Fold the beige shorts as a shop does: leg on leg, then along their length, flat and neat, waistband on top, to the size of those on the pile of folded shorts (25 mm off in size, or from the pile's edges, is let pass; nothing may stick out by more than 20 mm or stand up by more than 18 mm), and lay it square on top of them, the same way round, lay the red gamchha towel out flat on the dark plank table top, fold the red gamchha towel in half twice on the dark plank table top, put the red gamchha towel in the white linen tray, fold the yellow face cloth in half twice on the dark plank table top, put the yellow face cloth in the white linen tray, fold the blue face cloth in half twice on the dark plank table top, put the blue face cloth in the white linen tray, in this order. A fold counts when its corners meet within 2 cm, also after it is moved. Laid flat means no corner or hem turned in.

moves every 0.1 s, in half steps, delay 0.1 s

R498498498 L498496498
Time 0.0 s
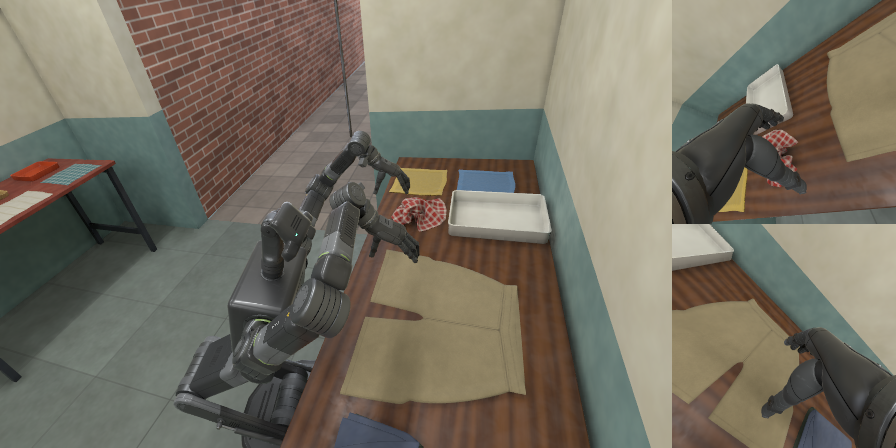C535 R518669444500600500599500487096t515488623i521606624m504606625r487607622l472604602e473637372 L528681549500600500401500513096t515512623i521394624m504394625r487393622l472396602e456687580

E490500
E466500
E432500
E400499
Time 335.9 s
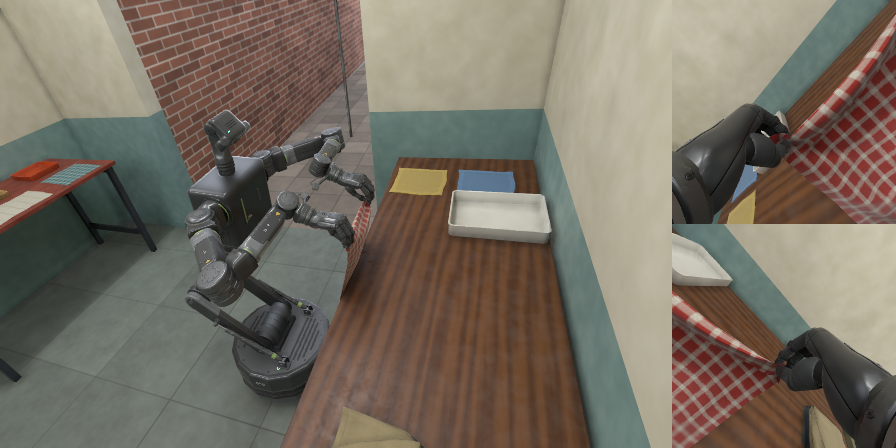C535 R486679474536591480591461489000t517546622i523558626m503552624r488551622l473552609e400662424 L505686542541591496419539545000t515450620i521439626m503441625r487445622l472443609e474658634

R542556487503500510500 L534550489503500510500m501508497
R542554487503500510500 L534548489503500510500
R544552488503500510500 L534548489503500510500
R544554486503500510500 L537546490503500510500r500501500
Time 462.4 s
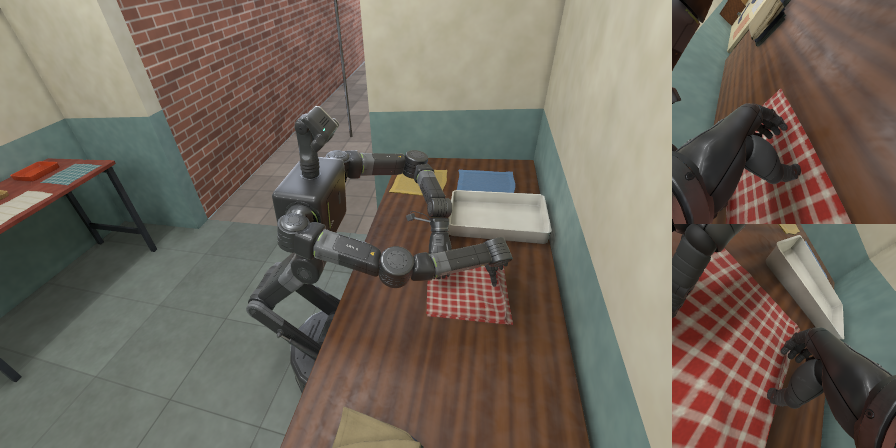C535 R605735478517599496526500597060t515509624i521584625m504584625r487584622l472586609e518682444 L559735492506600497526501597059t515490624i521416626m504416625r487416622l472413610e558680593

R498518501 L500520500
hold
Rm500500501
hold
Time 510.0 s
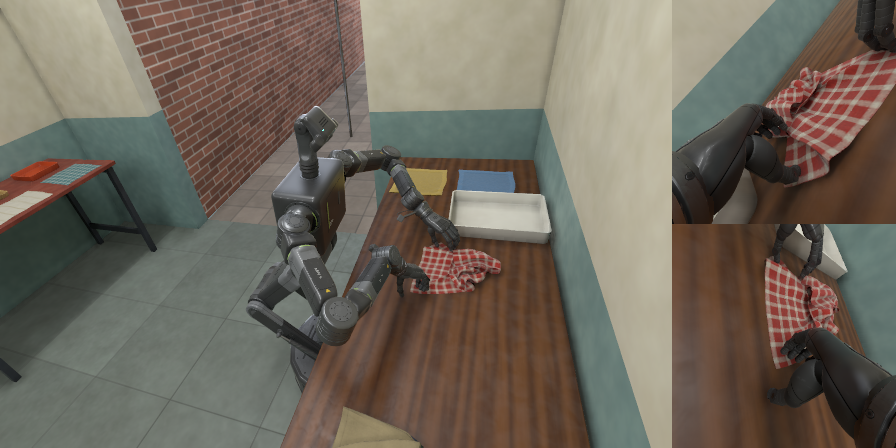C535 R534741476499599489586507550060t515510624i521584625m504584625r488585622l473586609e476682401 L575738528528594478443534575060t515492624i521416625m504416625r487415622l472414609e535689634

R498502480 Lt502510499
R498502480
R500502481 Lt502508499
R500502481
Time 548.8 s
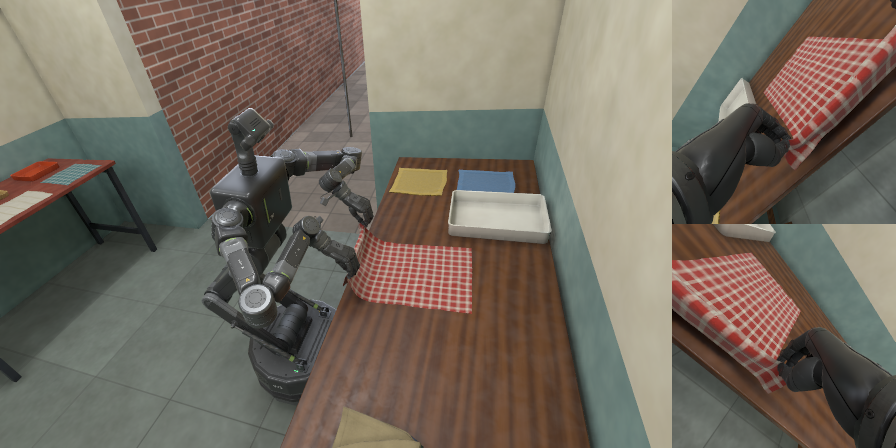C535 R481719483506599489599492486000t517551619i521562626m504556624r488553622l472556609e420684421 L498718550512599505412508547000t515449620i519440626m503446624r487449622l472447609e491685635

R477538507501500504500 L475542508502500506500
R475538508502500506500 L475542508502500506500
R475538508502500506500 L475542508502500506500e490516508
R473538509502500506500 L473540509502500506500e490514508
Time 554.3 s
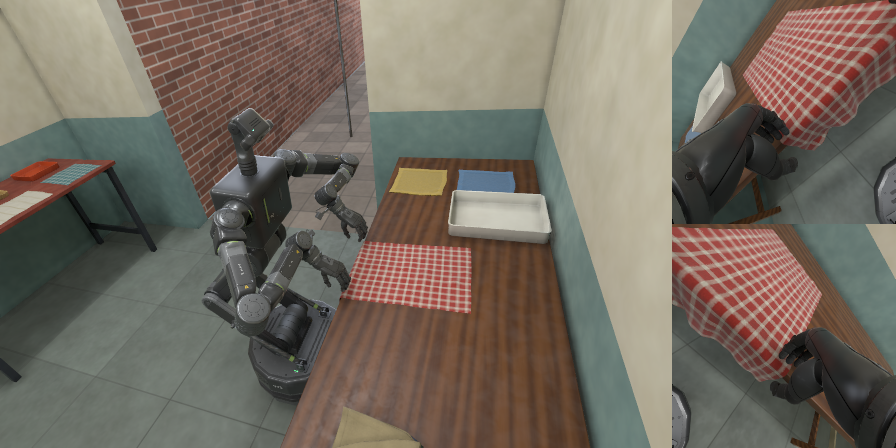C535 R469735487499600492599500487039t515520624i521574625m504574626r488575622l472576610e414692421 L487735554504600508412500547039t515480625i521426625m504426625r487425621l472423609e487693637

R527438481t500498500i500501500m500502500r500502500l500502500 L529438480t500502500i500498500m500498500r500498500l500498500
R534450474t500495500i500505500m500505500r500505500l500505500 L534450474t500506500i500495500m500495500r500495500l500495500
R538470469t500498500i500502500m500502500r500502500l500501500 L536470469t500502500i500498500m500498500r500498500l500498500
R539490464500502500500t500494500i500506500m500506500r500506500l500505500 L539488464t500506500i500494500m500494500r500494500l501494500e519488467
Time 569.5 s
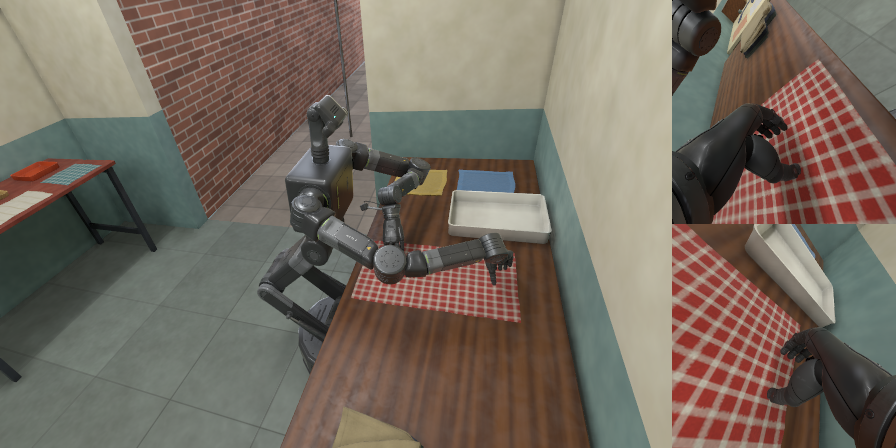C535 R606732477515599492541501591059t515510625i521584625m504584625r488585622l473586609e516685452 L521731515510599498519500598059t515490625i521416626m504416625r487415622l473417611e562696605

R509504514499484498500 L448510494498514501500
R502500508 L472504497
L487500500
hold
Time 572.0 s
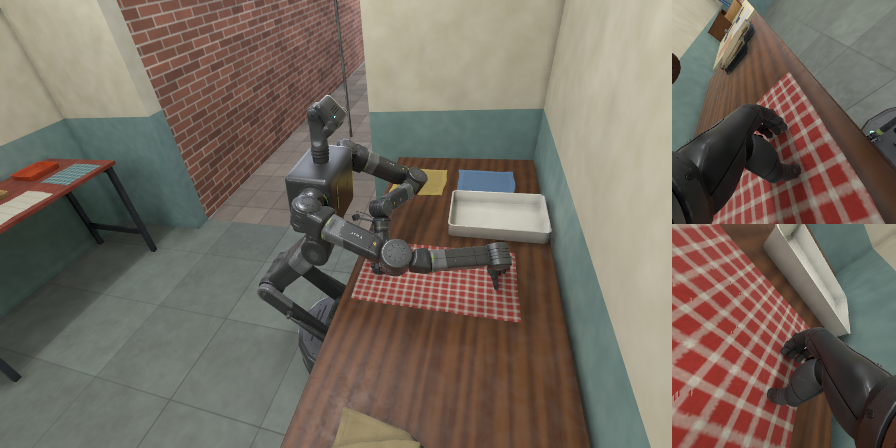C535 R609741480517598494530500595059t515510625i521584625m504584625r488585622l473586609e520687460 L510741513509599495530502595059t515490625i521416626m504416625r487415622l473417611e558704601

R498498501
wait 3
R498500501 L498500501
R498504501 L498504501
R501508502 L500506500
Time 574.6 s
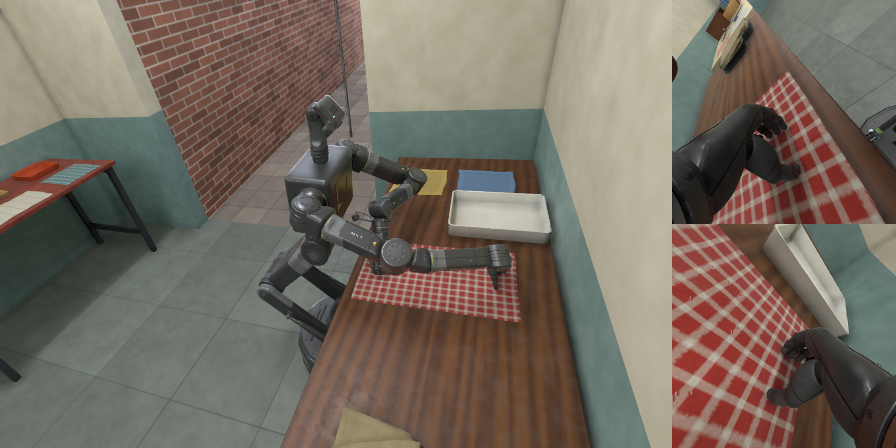C535 R609741481517598496530498595061t515509624i521585625m504584625r488585622l473586609e521687461 L510742513510599496530500595059t515490624i521415625m504416625r487415622l473417611e558704601

hold
hold
Rt499503500i500497500m500498500r500497500l500498500 Lt501498500i500503500m500503500r500503500
Rt500507500i499496500r500494500l500495500 Lt501490500i500505500r500506500l499501498
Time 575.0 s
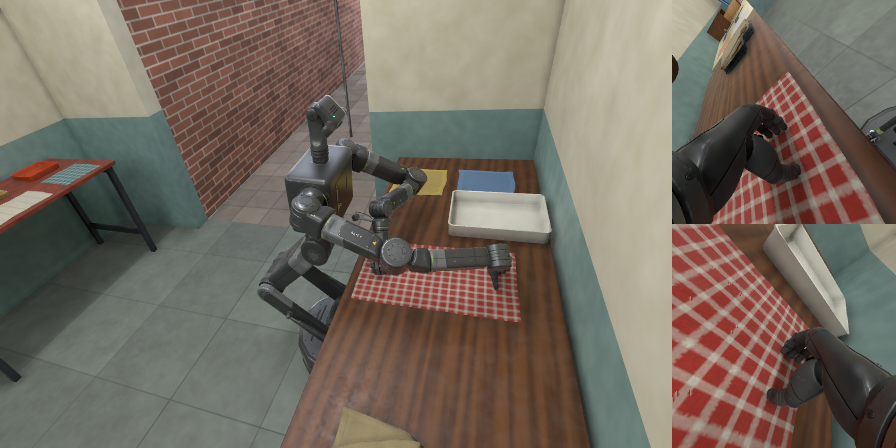C535 R609741481517598496530499595061t515509625i521585625m504584625r488585622l473586609e521687461 L510742513510599496530501595059t515490624i521416625m504416625r487415622l473417611e558704601

Rt501520498i499490499m500494499l500495500 Lt501480497i500510499m500505499l499503498
Rt502534493i499483498m500491498r500496500l500496500 L501506502500500500500t502467493i499517498m500508498r500504500l500504498
Rt503536491i500481497m500489498r500495500l500495500 Lt503467491i499520497m500511498r500506500l500505499
Ri500483497m500488498r500491500l500491500 Lt502482495m500510499r500508500l500507500
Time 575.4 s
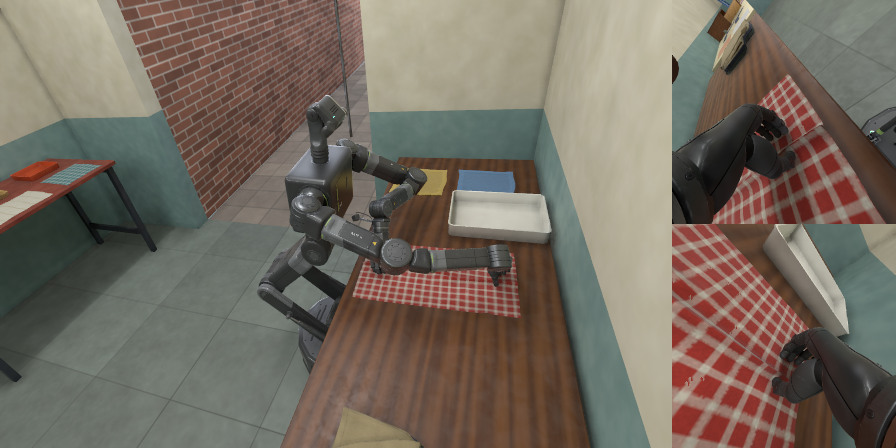C535 R609742481517598497530498595026t516534621i520573624m504576624r488578622l473580609e521687461 L510742512509599495530502595023t516465620i520428624m504424624r487421622l473420609e558704601

R495506497498500501500t500504500i500490499m500491500r500489500l500490500 L501506502t500499501i500507500m500507500r500510500l500509500
Rt499493505i500497501r500490500l500491500 Lt499508504i501501501m500504501r500509500l500509500
R497506497t499490505m500497501r500492500l500492500 Lt498510505i501499502m500503501r500507500l500507500
R497508497t499491503i501501501m500498501r500494500l500493500 L499506503t499508504i500498502r500505500l500505500
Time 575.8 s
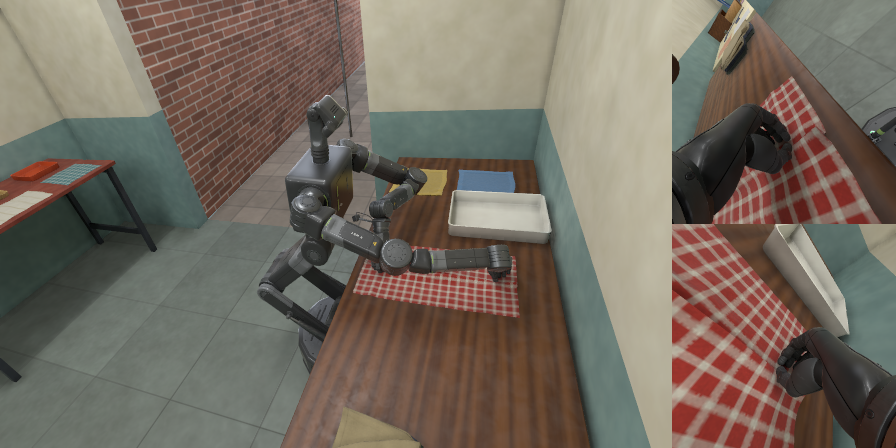C535 R609742481517598497530498595006t516542620i520561623m504565624r488566622l473568609e521687461 L510742512509599495530502595008t517459620i520439623m504433624r487433622l473431609e557704601

R497510497t499494502i501501501m500498501r500495500l500495500 Lt499506503i500497502r500504500l500504500
R497510497t499494502i501502502 Lr500504500l500503500
Rt500494502m500500501 Lt500505501r500502500
Rt500492502i500506501m500503500r500504500l499504500 Lt500508502i501494502m500498501r500497500l500497501
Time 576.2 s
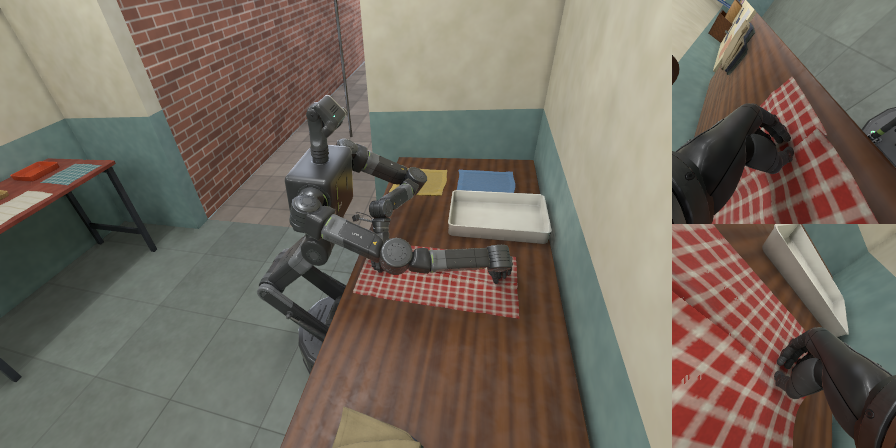C535 R609742481518598497530498595011t515536622i521560624m504563625r488560622l473562609e521687462 L510742512509599495530502595011t516463622i520439624m504434624r487439622l472436609e557704601

Rt500488502i500511501m500508500r500509500l500510500 Lt499514502i501490502m500494501r500490500l500491501
Rt500485502i500513501m500510500r500512500l500513500 L499506504t499516502i501487502m500492501r500488500l500489500
R495510497t500484502i500512502r500510500l500510500 Lt500516501i501486501r500491500l500491499
Rt500483502i500512502l500505500 L501506502t500517501i500485501
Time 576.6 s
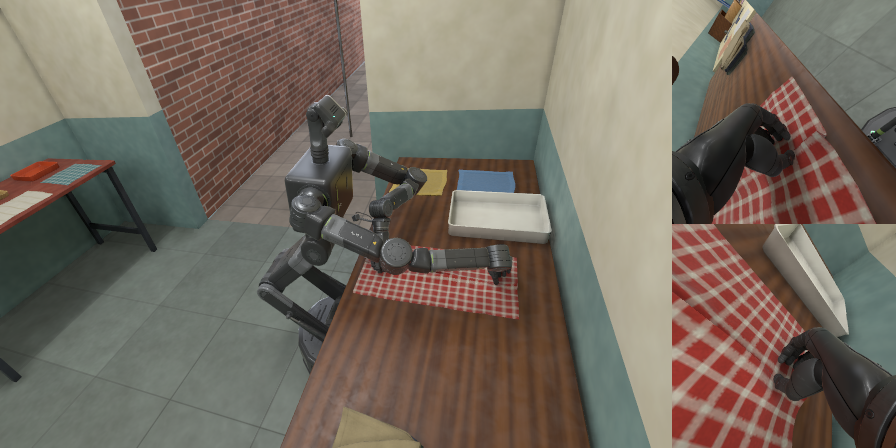C535 R609742481518598497530498596025t514530623i521568624m504572625r488570622l472574609e521687462 L510742512510599495531502595023t515469623i521435624m504427625r487428622l472427610e558704601

R497510497t501485501i501510501 L501506502t500517502i500487501l500498500
Rt501485501i501511501 Lt501516502i500488502
Rt502485501i501511501 Lt501515502i501492501
Rt501486501i501511501
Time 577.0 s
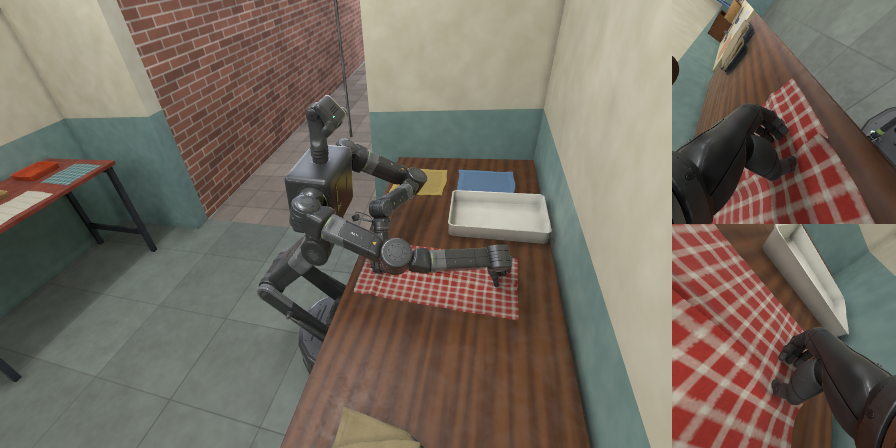C535 R609742480518598497530498596035t514522623i521571624m504574625r488574622l472576609e521687462 L510742512510599495531502595037t514478624i521424625m504426626r487426622l472423609e558704601

R496510499t501497502i500502501m500498500r500498500l500498500 Lt501505501i500500501m500502499r500502500l500502500
Rt501509500i500496500r500495500l500495500 Lt502495500i500504500r500505500l500505500
Rt502522495i500489498m500494498 L501506504t503481497i499511499m500505499
R497510499t504532490i500483496m500491497r500496500l500495500 Lt504469491i499518496m500507498
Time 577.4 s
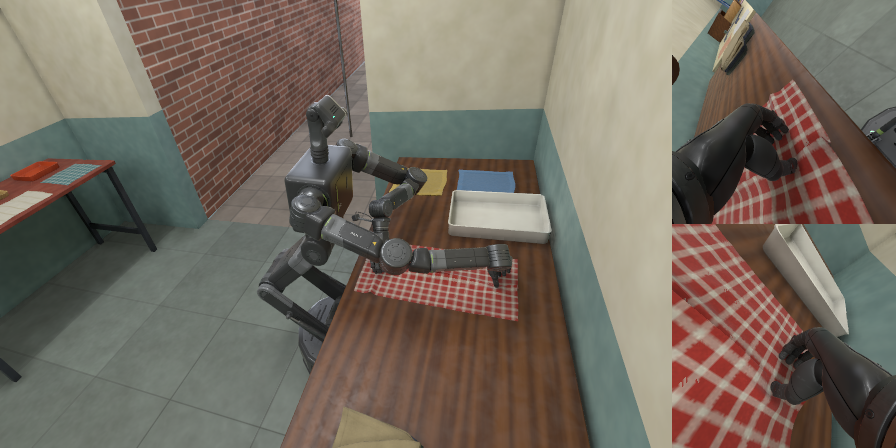C535 R609741480518598496530498595035t514523624i521572625m504572625r488571622l472573609e521687461 L510741512510599495531502595038t514479624i521423626m504428625r487429622l472427609e558704601

Rm500492498r500496500l500496500 Lt504468489i500519496m500509498r500502500l500503500
Rt501510497i500490498m500494499r500495500l500495500 Lt502482493i500513497m500508499r500505500l500505500
R495506497t499497503i500496500m500497501r500494500l500495500 L498502501t500500501i500504500r500506500l500506500
Rt499492505i500498501m500500502l500495500 L498504501t499505503i500502500m500502501r500506500l500506500
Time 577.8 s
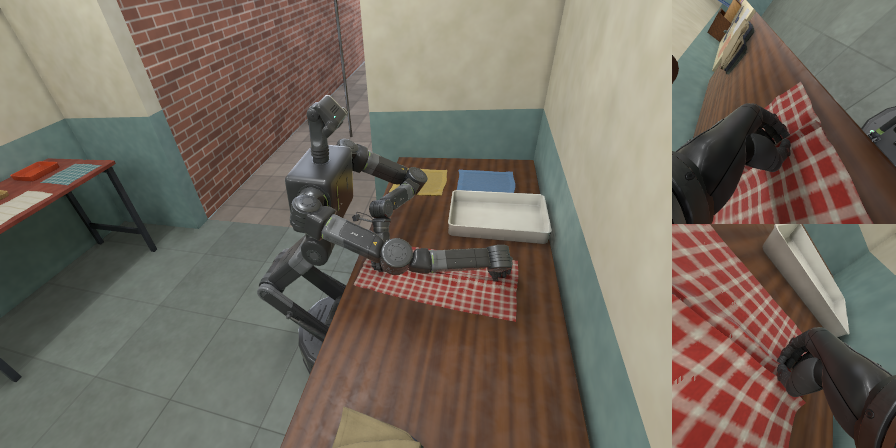C535 R609742481517598497530498596000t518547617i521561623m504562623r488565622l472567609e521687462 L510742513509599495530501595000t517451617i521439623m504438623r487434622l472432609e558704602

R497508497t499491504i500499501m500500501r500496500l500495500 Lt499508504i500500501r500505500
R497510497t499493503m500499501r500496500l500496500 L499506503t499508504i500499501m500500501l500503500
Rt499495502i500501501 Lt499507503i500498501r500502500
Rt499495502i500502501m500501501r500501500l500501500 Lt499507502i500497501m500498500r500499500l500499500
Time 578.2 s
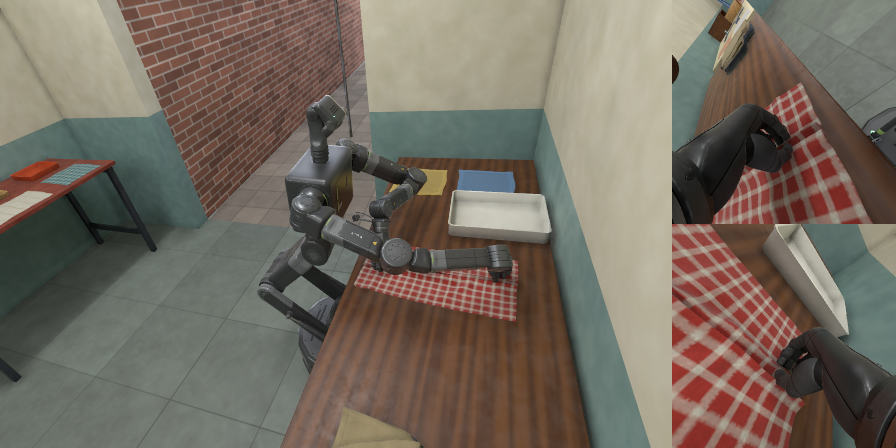C535 R609742481518598497529497596008t516538622i521560624m504562625r488560622l472561609e521687462 L510742512509599495530502595005t516459621i520440623m504439624r487439622l472437609e557704601

Rt499492502i500505502m500504501r500506500l500505500 Lt499510503i501495502m500496501r500495500l500496500
Rt499490502i500507502m500505501r500508500l500508500 Lt499512503i501494502m500495501r500494500l501494500
Rt500490502i500508502m500503500 Lt499512503i501494502r500495500
R497510497t500490502i500509502 L501508502t500513502i500494502
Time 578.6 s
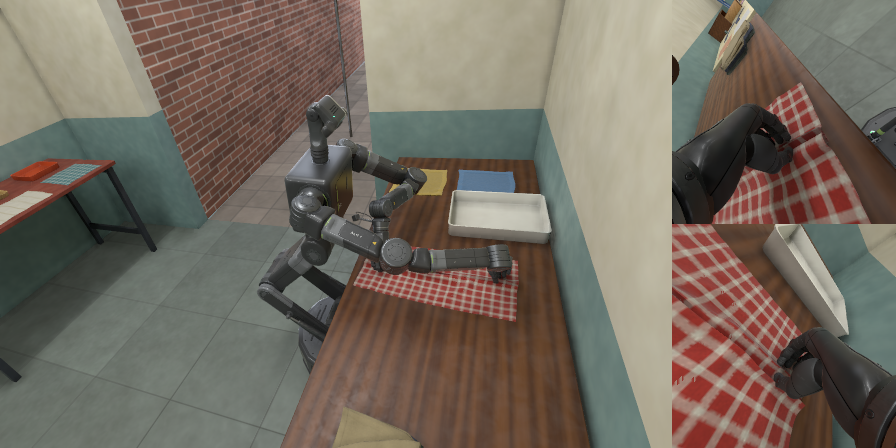C535 R609742481518598497530498596015t515534623i521560624m504566626r488566622l472567609e521687462 L510742512510599495531502595013t515465623i521438624m504434625r487434622l472433609e558704601

Rt500490502i500509502 Lt500512502i500494502l500499500
Rt500490502i501509502 L501506502t501512501i500494501
R497510497t501497501i501505501r500497500l500497500 Lt501504501i500498501m500503500r500502500l500502500
R497510497t501504499i500499500m500499499r500493500l500493500 Lt501495500i500502500m500501500r500507500l500506500
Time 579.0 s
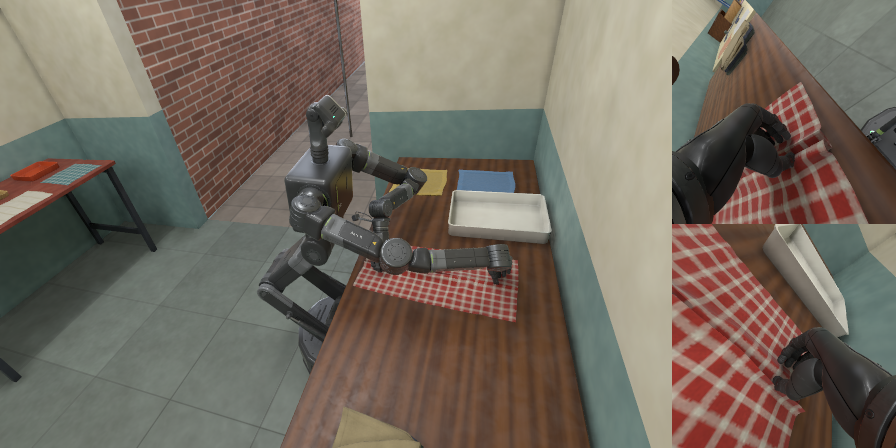C535 R609742481518598497530498596022t514529624i521565625m504566625r488567622l472569609e521687462 L510742512510599495531502595024t514473624i521435625m504433625r487433622l473431609e558704601

Rt502510497i500496499m500497499l500494500 L501506502t502485497i500507498m500503499l500506500
Rt502515496i500493498m500496499 Lt503477493i500511497m500504498
Rt502517495i500490498m500496499 L501504502t503476491i500513496m500506498r500502500l500502500
Rt502522491i499486496m500494498 Lt502484493m500505498l500502500
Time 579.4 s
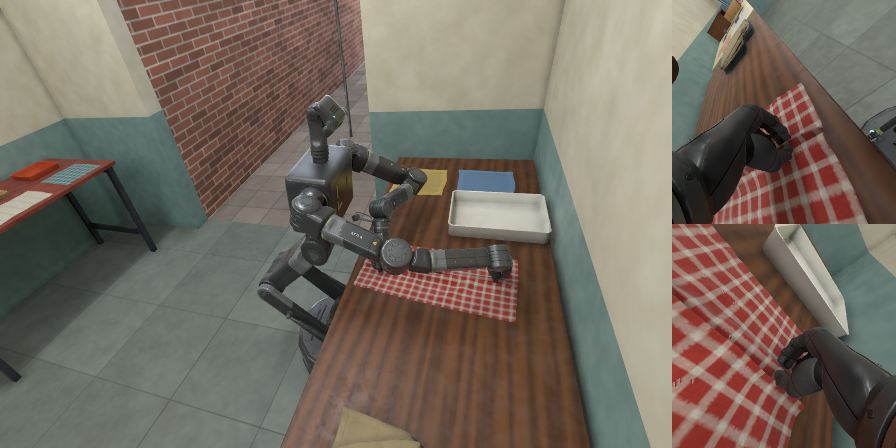C535 R609742481517598497529498596007t516541621i521562624m504563624r488560622l472563609e521687462 L510742513509599495530501595001t516457620i521443623m504438624r487440622l473437609e558704601

Rt502518492i499488496m500494498r500499500l500499500 L501504502t501488495m500504499r500502500l500502500
Rt501513494i500490497r500498500l500498500 Lt501492497i499508498m500502500r500502500l500502500
Rt501508497i500491498m500497500r500497500l500497500 L500506500t500495499i499506499r500503500l500502500
R497510497t500503499i500493499m500499501l500497500 Lt500499500i500504499m500500501l500502500
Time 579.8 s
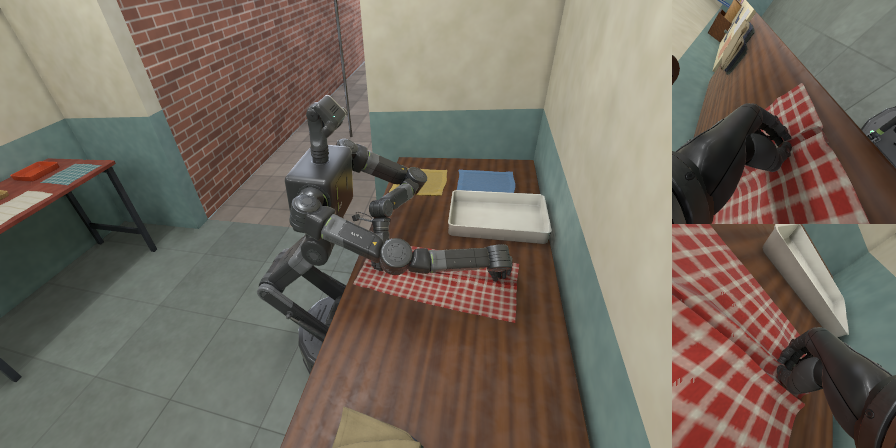C535 R609742481518598497530498596000t516547620i521560624m504558623r488559622l472561609e521687462 L510742513509599495530502595000t516455620i521442624m504441623r487442622l472440609e558704602

Rt500504499r500498500 Lt500497500i500505499r500502500l500502500
Rm500498500r500498500l500498500 L501506502m500501500l500502500
Rt501508497i500492497l500498500 Lt501492497i500507498m500502499
Rt502515493i500488496m500495498r500498500 Lt502482491i499513495m500506498r500502500l500501500
R496510495t502519491i500485495m500494498 Lt503479489i499515494l500501500
Rt503521489i499483494m501494497 Lt503477488i499516493m501506497
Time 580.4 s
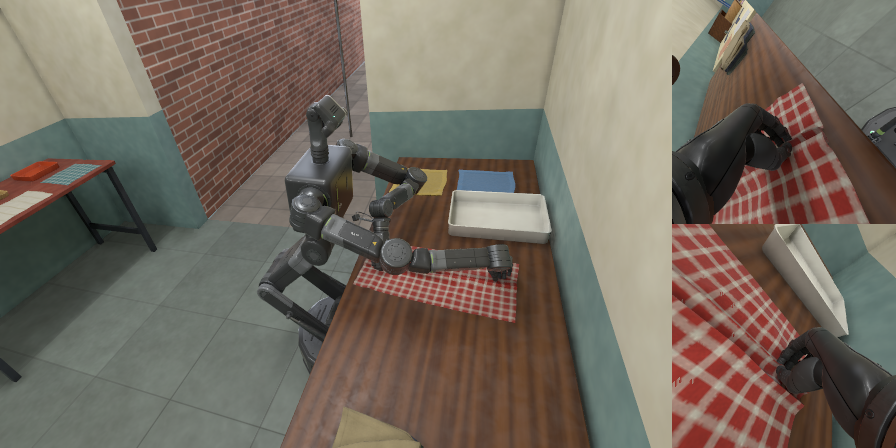C535 R609742481518598497530497595000t516546621i521559625m504556624r488555622l472557609e521687462 L510742513509599495531502595000t516456621i521443624m504443624r487445622l472443609e558704602

Rt503522488i499482493m501495498l500499500 Li499517493m501506497l500501500
Rt503523488i499481493m501494498r500499500l500498500 L500506500t503476487r500501500l500501500
hold
Rt502523487r500498500 Li500518493m500507498l500501500
Rt502524487i498480492m500493497l500498500
Lm500507497r500501500
Rr500499499 Lt503475487i499519493m500507497l500501500
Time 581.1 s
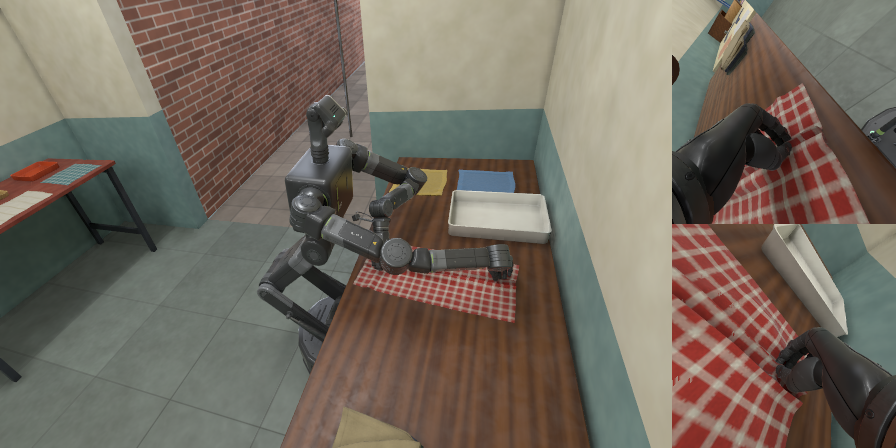C535 R609741481518598497530497595000t517547621i523559625m505554624r488553622l472555609e521687461 L510742512509599495531502595000t516455621i520443625m504444624r487447622l472445609e558704601

Rt502524487 L499506503
Rr500499500
Rm500494497 Lt505474487i503519492m501507497r500501500l500501500
Ri495480492 Li503520492r500502500
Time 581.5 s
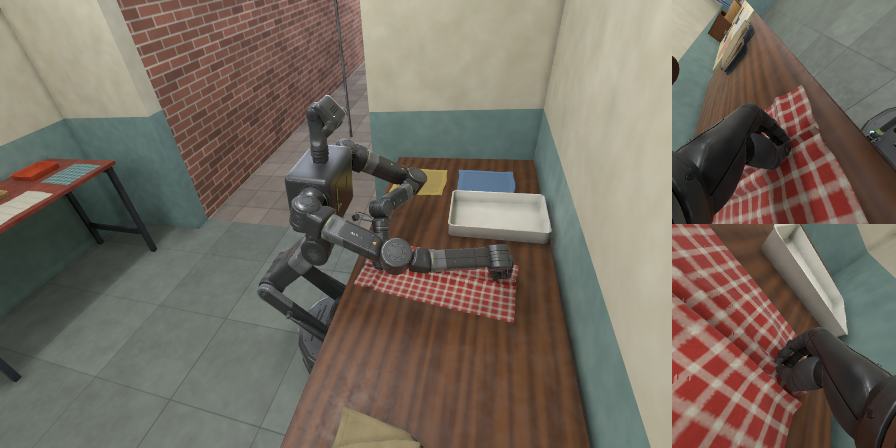C535 R609741481518598497530497595000t518548621i525558625m504553624r488552621l472553609e521687461 L509742513509599495531502595000t514455621i517443625m503445624r487447622l472446609e558704601

Lt504474486l500501500
Rl500499500 Lt503474486m501508496l500501500
Rt503524486r500499500
Ri497479491 Ll501501500
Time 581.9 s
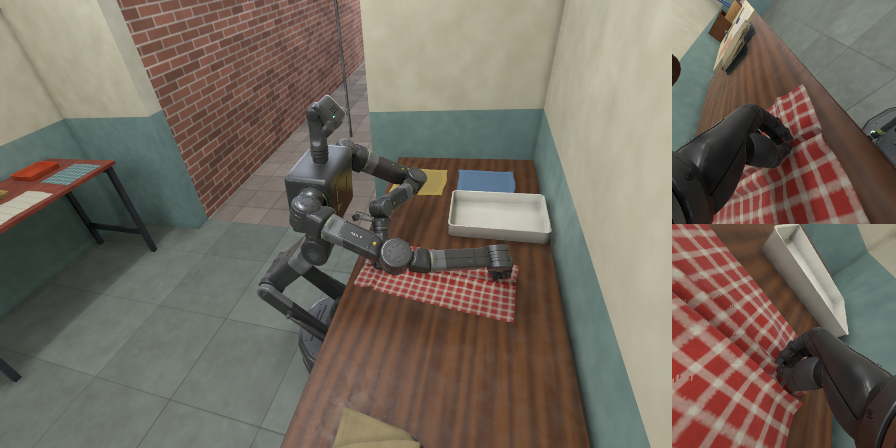C535 R609741481517598497530497596000t517548621i523558626m504552623r488551622l472553609e521687461 L510741512510599495530502595000t516454622i523444626m504445624r487449622l472447609e558704601

hold
Lr500501499
hold
R497512497t502521489i497481493m501496498r500501500l500501500 L499506503t503478489i497518493m500507497r500500499
Rt500508497i497488496m500499500r500503500l500503500 Lt501490496i497510496m500504499r500497500l499497500
R495510497496502499500t498492502i498497499m500505501r500508500l499507500 Lt499506501i498500499m500498500r500492501l500494500
Rt498490503i498499500m500504502r500505500l500504500 L499504503t499509502i498499499m500499500r500494501l499494500
Rt498484503i498502499m500509502r500507500l501506500 L501502502502498499500t500514503i499496500m500495501r500493500l500492500
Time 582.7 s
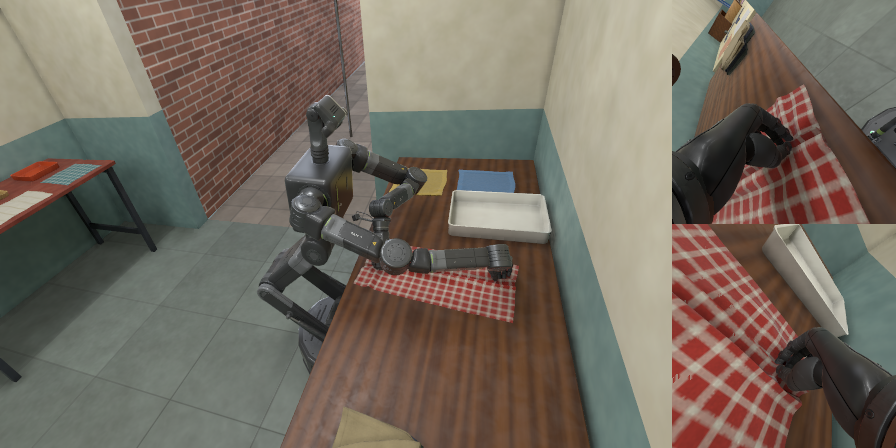C535 R609741481518598497530498595000t516547622i523558626m504553624r488554622l472556609e520688461 L510741513509599495531502595000t515455622i522443626m504444625r487446621l472445609e558704601

R497508497t499490502i499501500m500504501r500502500l501503500 Lt500509502i499497500m500498500r500498500l500496500
R497506497498502501500t500493501i499505500m500505500r500505500l500506500 L500498500t500508501i499493500m500495500r500495500l500495500
R497504497t501500500i499504500m500499500r500501500l500501500 L498498501t500504501i499496501m500499500r500499500l500499500
R497502499t501496500i499508500m500503500r500504500l500504500 Lt500507500i500494500m500496500r500496500l500496500
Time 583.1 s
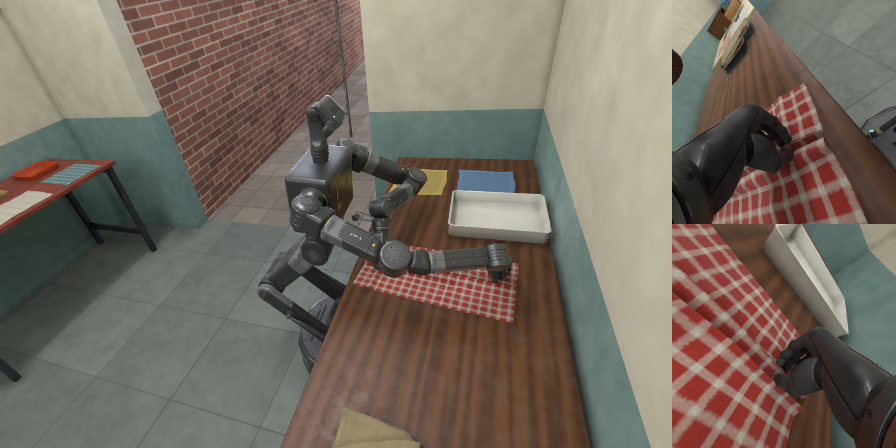C535 R608741481518598496531499595012t514533625i521558625m504560626r488560622l473562609e520688460 L510741513510599496530501595010t515466624i521440625m504441625r487440622l472438609e558704601

Rt501498500i500505501m500500499r500501500l500501500 L499496503t500504500i501500500m500499500r500499500l500499500
R496500501t501492500i500508500m500505500r500505500l500505500 Lt500506500i501498500m500496500r500496500l500496500
R496498499t500496500i500504500m500501500r500501500l500501500 L498494501t500502500m500498500r500498500l500498500
Rt500492499i500507500m500505500r500504500l500504500 L498494501i500497500m500496500r500496500l500496500
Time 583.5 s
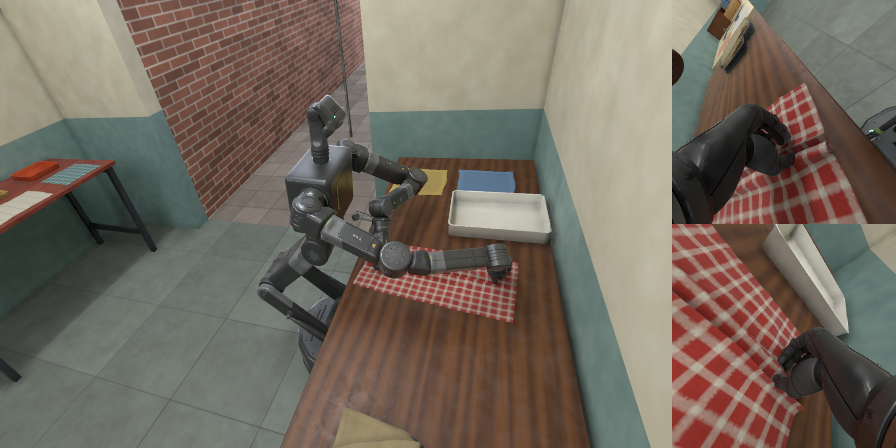C535 R608741480518598495531499595018t515531624i520564625m504562625r488563622l472565609e519688459 L510741513510599496530501596020t515472624i521436625m504437625r487437622l472435609e558704601

R496496499t500495500i501501501m500502500r500502500l500502500 L498494501t500499500i500499500m500499500r500499500l500499500
R496494501i501501500m500505500r500504500l500504500 L499494503t500501500i500497500m500497500r500497500l500497500
R498494501r500503500l500503500 Lt501500500i500499500m500499500r500499500l500499500
R498494501t500499500i500502500m500504500r500504500l500504500 L499494503t500503500i500497500m500497500r500497500l500497500
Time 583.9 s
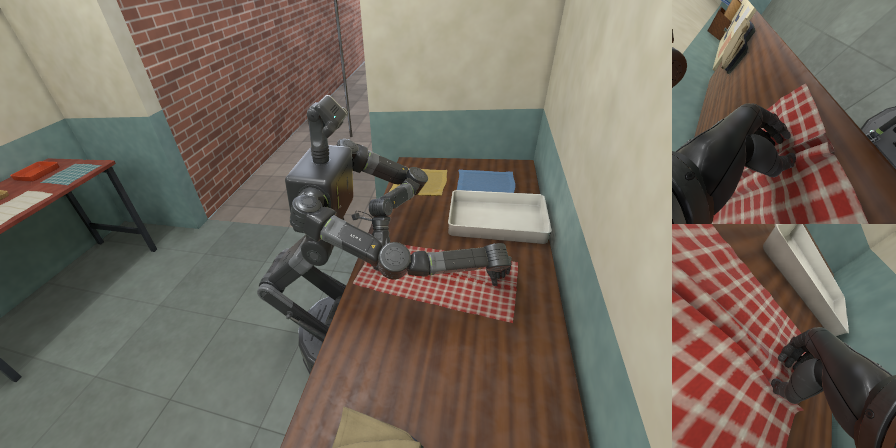C535 R608741480517598495531499595029t515524624i521569625m504567625r487567622l472569609e519688458 L510740513510599496530501595024t515473624i521434625m504434625r487434622l472432609e558703601

R498492501t500500501i500501500m500502500r500502500l500502500 Lt500501500i499500500m500499500r500499500l501500500
R496492501t500498500i500502500m500503500r500503500l500503500 L498494501t500503500i500497500m500497500r500497500l501497500
Rt500499500i500501500m500501500r500501500l500501500 L498494501t500501500i500499500m500499500r500499500l500499500
R496494499t500497500i500503500m500503500r500504500l500504500 L499494503t500503500i500497500m500497500r500497500l500496500
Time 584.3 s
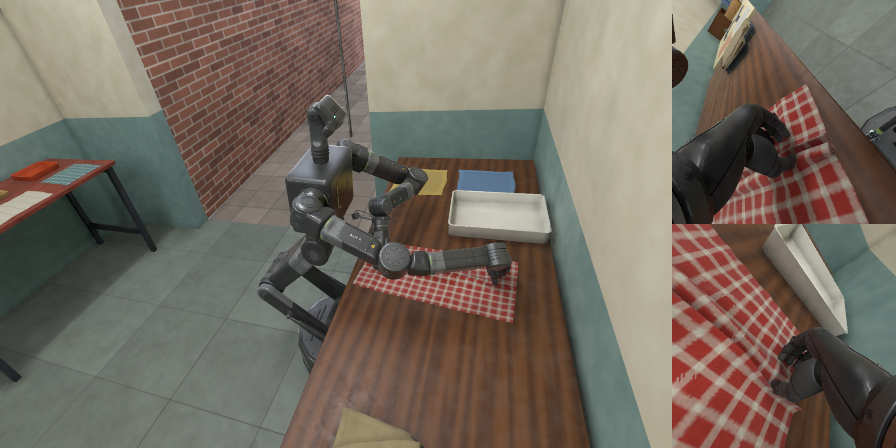C535 R608740480518598495531499595033t515523625i521570625m504571625r487571622l472573609e519688458 L510740513510599496530501596028t515475624i521432625m504431625r487431622l473429609e558703601

R497494499t500499500i500501500m500501500r500501500l500501500 L499494503t500501500i500499500m500499500r501500500l500499500
R497492499t500496500i500504500m500504500r500504500l500504500 L499494503t500503500i500497500m500497500r500497500l500497500
R498492501t500499500i500501500m501500500r500500499l500500499 L498492501t500501500i500499500m500499500r500499500l500500499
R496492501t500496500i500504500m500504500r500504500l500504500 L501492502t500503500i500497500m500497500r500496500l500497500
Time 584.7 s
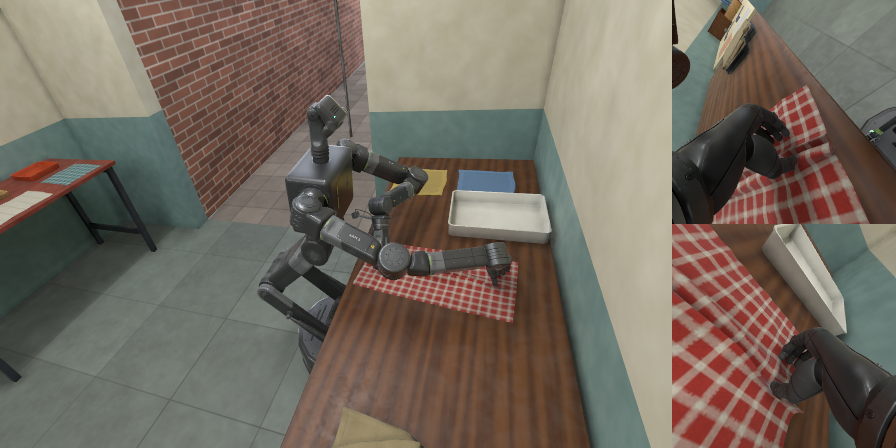C535 R608739479517598495531499595038t515521624i521573625m504574625r487574622l472576610e518688457 L510739513510599496530501595033t515477624i521429625m504429625r488429622l473427609e558702600

R496492501t501500500i500500501m500500499r500501500l500501500 L501492502t500501500i500499500m500499500r500500499l500499500
R496492499t500495500i500504500m500504500r500505500l500505500 L499494503t500503500i500497500m500497500r500497500l500497500
R497492499t500499500i500499500m500500501r500499500l500500499 L498494501t500501500i501500500m501500500r500499500l500499500
Rt500496500i500504500m500504501r500503500l500503500 L498494501t500503500i500498500m500498500r500497500l500497500
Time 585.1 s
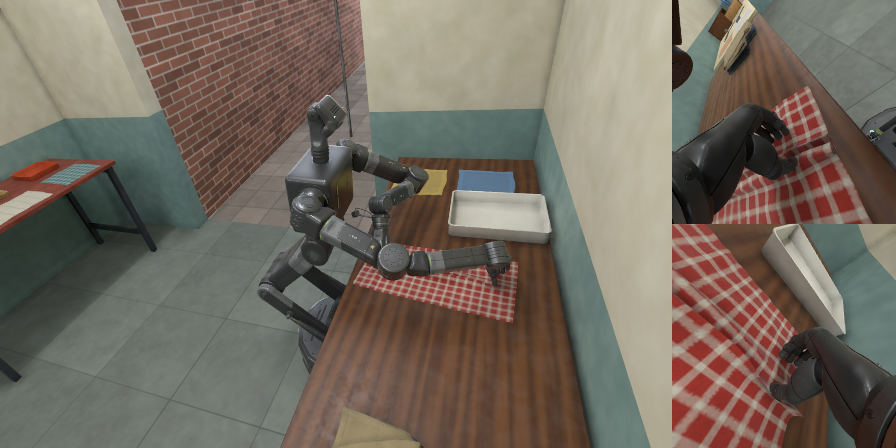C535 R607738479517598495531499595043t515518625i521576626m504576625r487577622l472579609e518688457 L510737513510599496530501596038t515479624i521427625m504426625r487427621l472424609e559702600

R497494499m500503500 L499494503l500498500
Ri500503500r500503500
R498496501
hold
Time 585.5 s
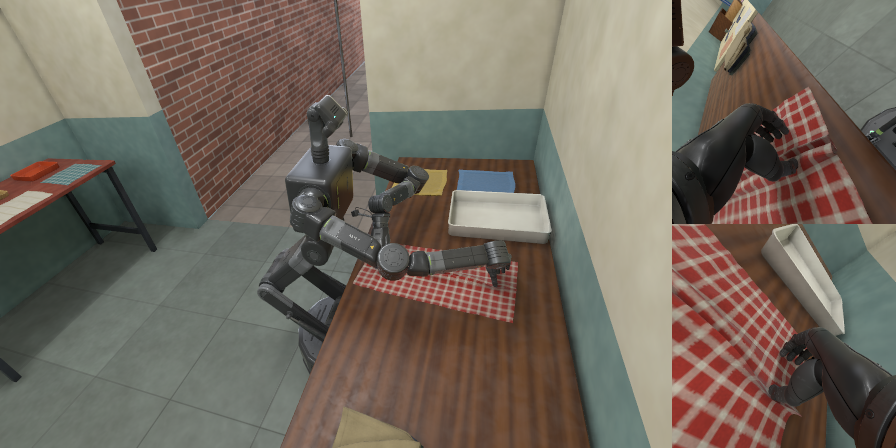C535 R607738479517598495531499595050t515514625i521580626m504580626r487580622l472582609e518687456 L510737513510599496530501595042t514482624i521425625m504425625r487424621l472422609e559701600

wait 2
R496492495 L500496506
R494488487 L502494512i500499500m500499500
R491484480499502498500 L504492520
R490484476 L505492522t501501500r500499500l500499500
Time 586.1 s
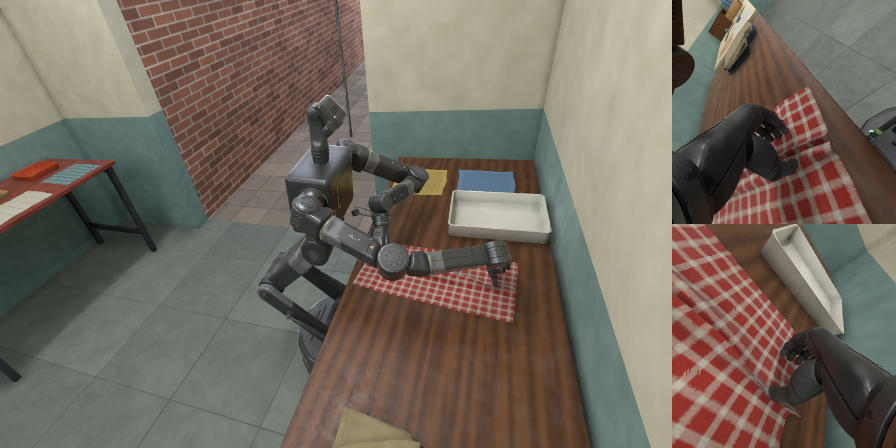C535 R607737478517598495531499595051t515514624i521580626m504580625r487580622l472582609e517687456 L510736514510599496530501596042t514482624i521424625m504424625r487424621l472422609e559701601

R490486476 L505494522
R491488480 L504496518
R494492489 L502498514
R496498495499500498500 L501500508
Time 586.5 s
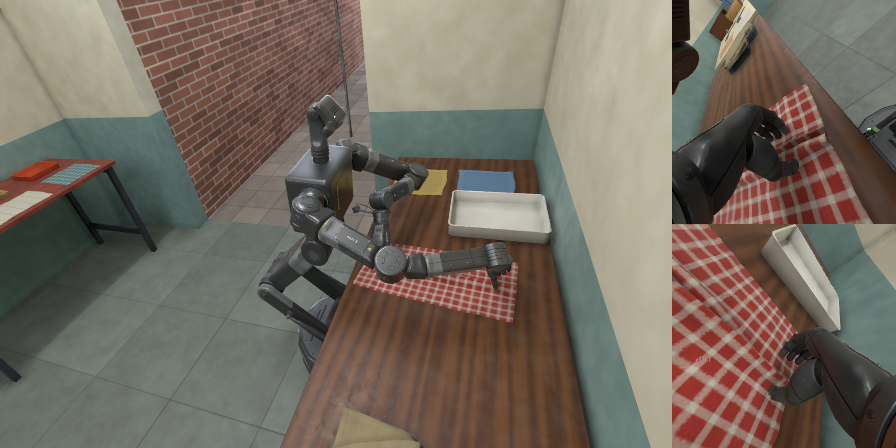C535 R605734473518598495532499595051t515514624i521580626m504580625r487580622l472582609e515686452 L511735518510599496530501595044t515483624i521424625m504424625r487423621l472421609e560700605

R497504499 L499504504
R497512499 L499510503
R498520501 L499518503
R499526503 L499524503
